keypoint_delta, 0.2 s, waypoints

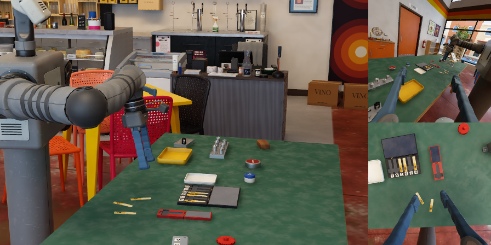R -113 506 1556, 19 98 -3, -15 0 -99, 60. L -186 414 2185, 42 7 -91, -90 -5 -42, 124. Camera 659, 0 24 97, 100 0 0

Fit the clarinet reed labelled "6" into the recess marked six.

done
